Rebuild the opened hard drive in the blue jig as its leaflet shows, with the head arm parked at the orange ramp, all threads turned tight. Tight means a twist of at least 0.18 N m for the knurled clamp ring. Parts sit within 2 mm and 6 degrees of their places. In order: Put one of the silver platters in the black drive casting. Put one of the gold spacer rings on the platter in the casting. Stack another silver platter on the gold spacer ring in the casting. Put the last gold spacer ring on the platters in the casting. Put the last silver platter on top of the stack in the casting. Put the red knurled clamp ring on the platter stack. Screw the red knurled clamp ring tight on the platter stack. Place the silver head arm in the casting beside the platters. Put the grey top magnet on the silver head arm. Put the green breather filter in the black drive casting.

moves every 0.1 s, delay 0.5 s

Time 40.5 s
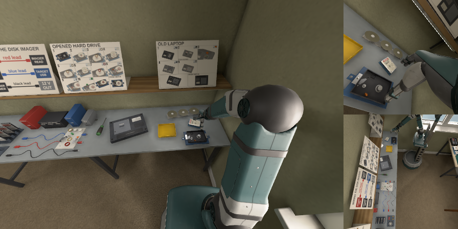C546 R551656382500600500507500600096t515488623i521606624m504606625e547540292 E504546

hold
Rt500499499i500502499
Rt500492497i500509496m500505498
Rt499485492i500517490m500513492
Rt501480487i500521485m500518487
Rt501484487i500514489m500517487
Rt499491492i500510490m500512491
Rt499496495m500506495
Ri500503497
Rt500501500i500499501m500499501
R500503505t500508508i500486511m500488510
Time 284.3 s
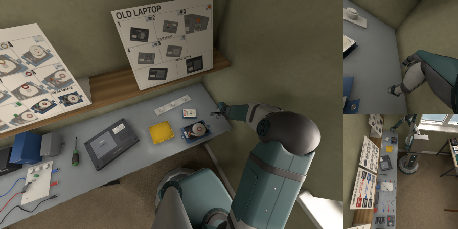C562 R583684351504600500523499597046t515505624i515588625m506544574e563562270 E568562

B465500499
B461500499
B458500500
B454500500
B451500500
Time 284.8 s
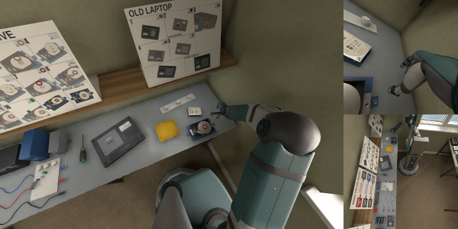C562 R583684351504600500523499597046t515505624i515588625m506544574e562562270 E568562

B448500499
B445500499
B442500499
B439500499
B437500499
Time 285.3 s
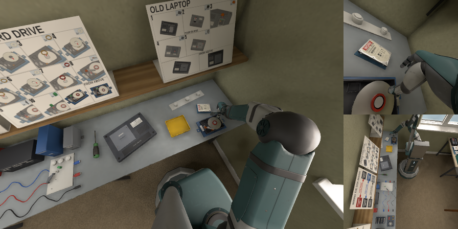C562 R583684351504600500523499597046t515505624i515588625m506544574e563562270 E568562

B435500499
B433500500
B430500499
B428500499
B427500499
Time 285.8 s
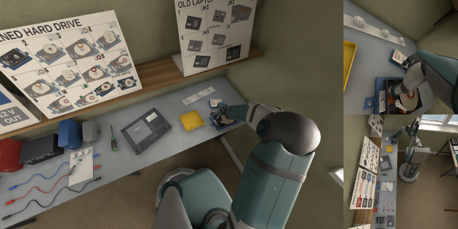C562 R583684351504600500523499597046t515505624i515588625m506544574e563562270 E568562

B426500499
B425500499
B424500499
B423500499
B422500499
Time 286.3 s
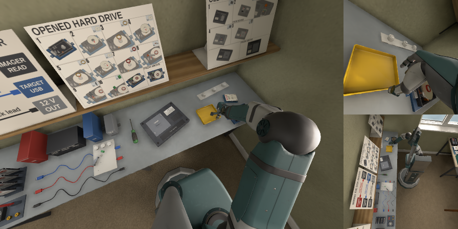C562 R583684351504600500523499597046t515505624i515588625m506544574e563562270 E568562

B421500499
B421500499
B421500499
B422500499
B423500499
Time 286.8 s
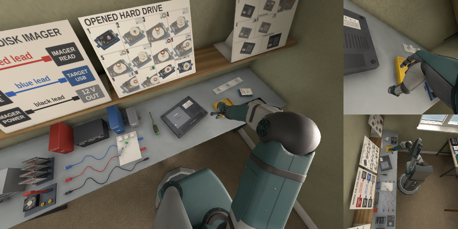C562 R583684351504600500523499597046t515505624i515588625m506544574e566562272 E568562

B423500499
B424500500
B425500500
B426500499
B428500499
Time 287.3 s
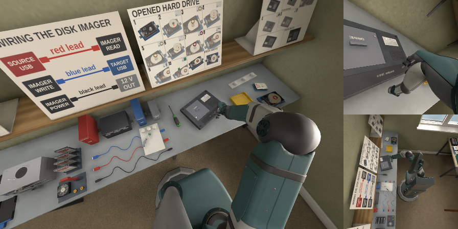C562 R583684351504600500523499597046t515505624i515588625m506544574e563562270 E568562

B430500499
B433500499
B434500499
B436500499
B439500499
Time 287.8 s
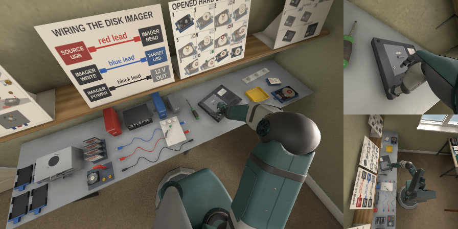C562 R583684351504600500523499597046t515505624i515588625m506544574e563562270 E568562

B442500500
B444500500
B446500499
B450500499
B454500499
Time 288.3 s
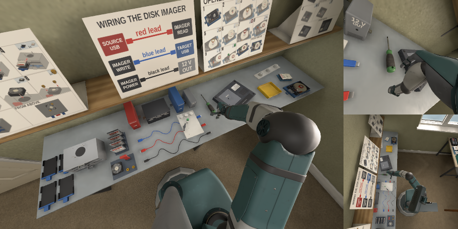C562 R583683352504600501523499597046t515505624i515588625m506544574e563562271 E568562

B457500500
B460500500
B464500500
B468500499
B472500499
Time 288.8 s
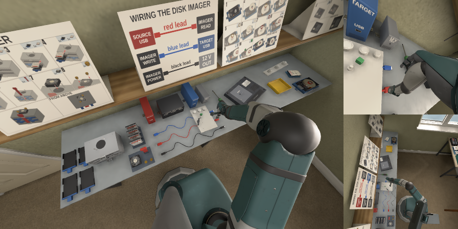C562 R583684351504600501523499597046t515505624i515588625m506544574e563562270 E568562

B475500500
B479500500
B483500500
B487500500
B491500500
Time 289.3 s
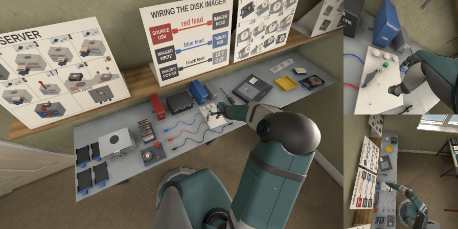C562 R583684351504600500523499597046t515505624i515588625m506544574e563562270 E568562

hold
hold
hold
R497503499
R494506499500499500500
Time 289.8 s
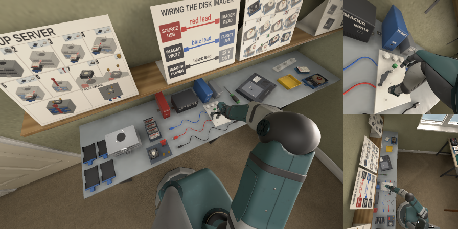C562 R583684351504600501523499597046t515505624i515588625m506544574e563562271 E568562

R491512499
R490515499500498500500
R492516498
R495514499
R498511499
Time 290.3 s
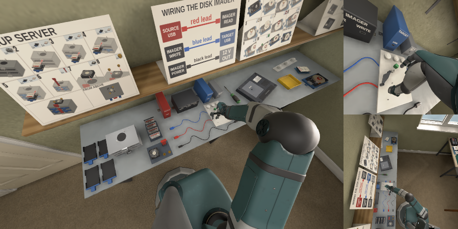C562 R581685351504600501522499598046t515505624i515588625m506544574e562562271 E568562

R499506500
hold
R500501500
hold
hold
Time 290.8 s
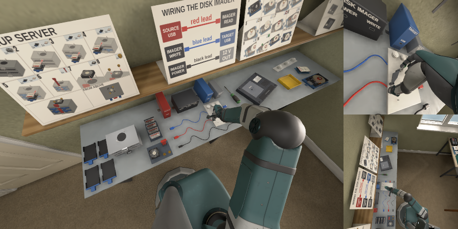C562 R578693351504600501521499598046t515505624i515588625m506544574e562566274 E568562

Rt500506500i500495500
hold
Rt500505500i500495500
Rt500504500i500495500
Rt500504500i500495500
Ri500495500
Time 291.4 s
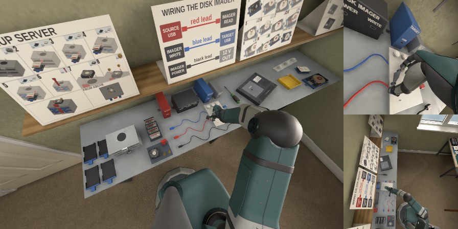C562 R578693351504600501521499598046t515505624i515588625m506544574e562567275 E568562

Rt500499500i500499500
Rt500502500i500497500m500500499
Rm500500497
Rt500504500i500497500
Ri500497500m500500497
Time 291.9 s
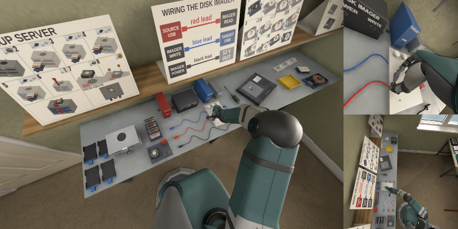C562 R578693351504600501521499598036t515511624i515580625m506544574e562567275 E568562

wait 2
R500496500t500505500i500495500m500500499
R500490500t501506500m500500498
R499483499i501494499m500500498
R497479497m500500498
R488479490500498500500t500506499
R478482481500496500500
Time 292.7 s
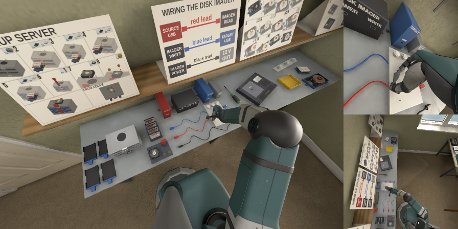C562 R578693351504600501521499598035t515512624i515580626m507544570e562567274 E568562

R468485473500495500500m500500499
R461488467499494500500
R458492464499492500500
R457496464499492500500
R457501465500491500500
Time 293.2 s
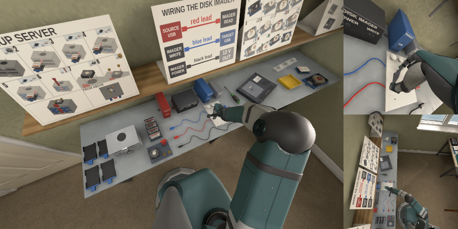C562 R573683346504600501518498598034t515513624i515579625m507544567e558558268 E568562

R459503466500491500500
R466503473499493500500
R476502482499495501500
R487502491
R495501497
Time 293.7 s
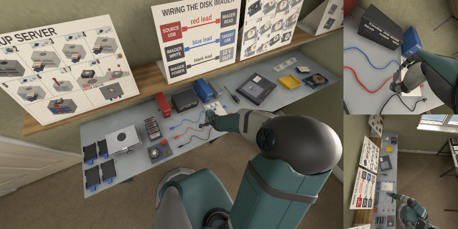C562 R555679330504600501506498600034t515513624i515579625m507544566e549548260 E568562

hold
hold
hold
B502500500
B505500500
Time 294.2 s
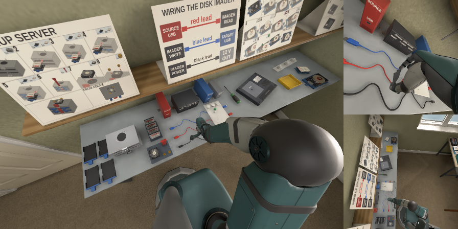C562 R543681320504600501497499600034t515513624i515579625m507544566e545546258 E568562

B510500500
B514500500
B519500500
B523500500
B527500501
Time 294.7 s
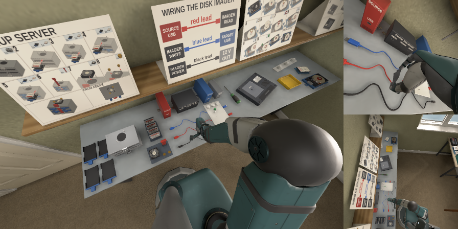C562 R543681320504600501497499600034t515513624i515579625m507544566e545546258 E568562

B531500501
B536500501
B540500501
B543500501
B546500501
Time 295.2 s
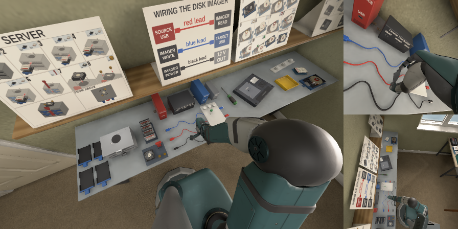C562 R543681320504600501497499600034t515513624i515579625m507544566e545546258 E568562

B549500501
B553500501
B556500501
B559500501
B562500501
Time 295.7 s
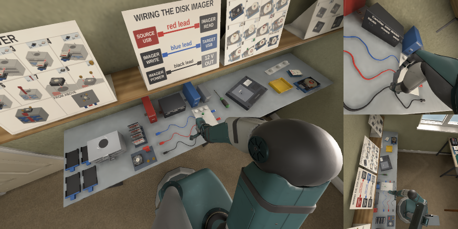C562 R543681320504600501497499600034t515513624i515579625m507544566e545546258 E568562

B565500501
B567500501
B568500501
B570500502
B572500502
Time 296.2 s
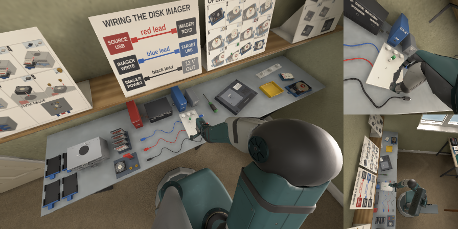C562 R543681320504600501497499600034t515513624i515579625m507544566e542546257 E568562

B575500501
B576500501
B577500501
B577500502
B577500502
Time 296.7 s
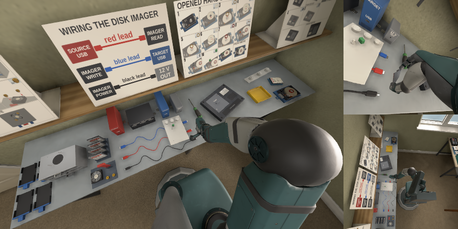C562 R543681320504600501497499600034t515513624i515579625m507544566e545546259 E568562

B578500502
B578500501
B578500501
B577500501
B577500502
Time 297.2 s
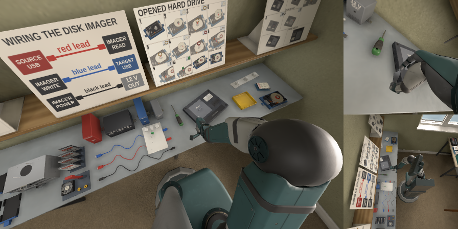C562 R543681320504600501497499600034t515513624i515579625m507544566e545546258 E568562

B577500502
B575500502
B573500501
B572500501
B570500501
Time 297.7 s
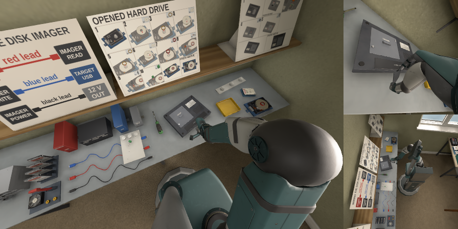C562 R543681320504600501497499600034t515513624i515579625m507544566e545546258 E568562

B568500501
B566500501
B563500502
B561500502
B557500501
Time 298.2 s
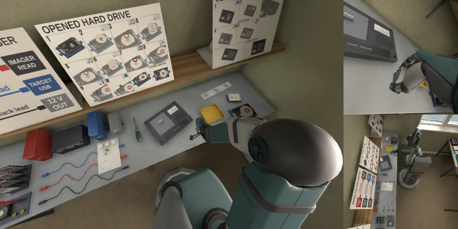C562 R542681320504600501497499600034t515513624i515579625m507544566e544546258 E568562

B555500501
B552500501
B548500501
B545500501
B541500501
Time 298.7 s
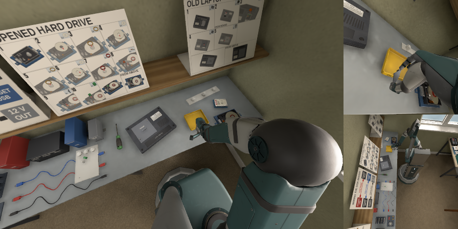C562 R542681320504600501497499600034t515513624i515579625m507544566e544546258 E568562

B537500500
B533500500
B530500500
B526500501
B521500501
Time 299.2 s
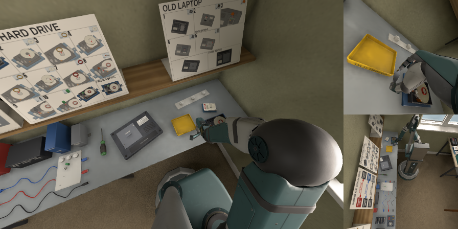C562 R542681320504600501497499600034t515513624i515579625m507544566e544546258 E568562

B517500500
B513500500
B508500500
B504500500
hold
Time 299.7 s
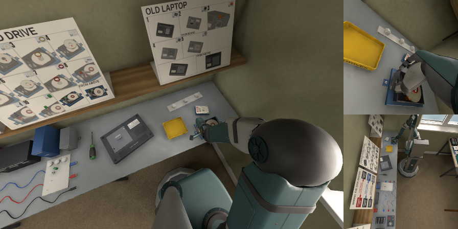C562 R542681320504600501497499600034t515513624i515579625m507544566e544546258 E568562

hold
R502501500
R503502500
R506505501500501500500
R508507501500501499500
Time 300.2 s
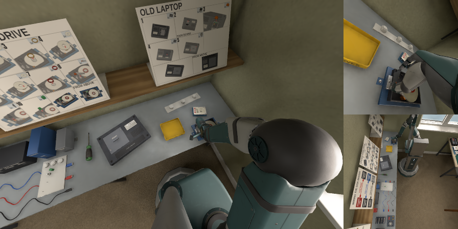C562 R543681320504600501497499600034t515513624i515579625m507544566e545546258 E568562

R509507501500501499500
R509507501
R509507500500501499500
R509507500499501499500
R507505501
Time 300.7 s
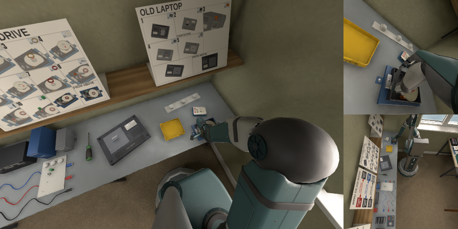C562 R545683320505600501498499600034t515513624i515579625m507544566e546548260 E568562

R504503501
R502502500
hold
hold
hold
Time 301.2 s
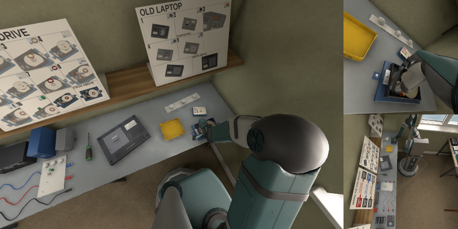C562 R549686321506600500499500600034t515513624i515579625m507544566e548550263 E568562

R500500500500501500500
R500501500500501501500
R501502500499501501500
R501502500
R500501500
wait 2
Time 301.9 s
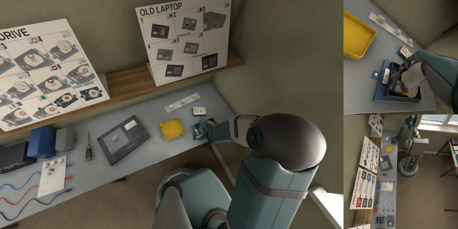C562 R549687321506600500500500600034t515513624i515579625m507544566e548551264 E568562

hold
R500499500
R500498500
R500498500501500500500
R501498500
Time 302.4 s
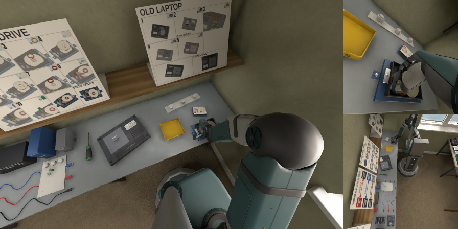C562 R549688321505600499501501600034t515513624i515579625m507544566e548551264 E568562

hold
R500499500
hold
hold
R500501500
hold
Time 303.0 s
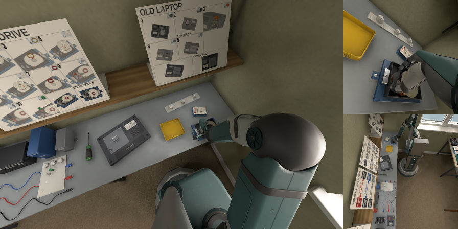C562 R550687321505600500501500600034t515513624i515579625m507544566e548551263 E568562

R500502499499500500500
hold
R500501500
hold
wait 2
Rt500503500i500497500
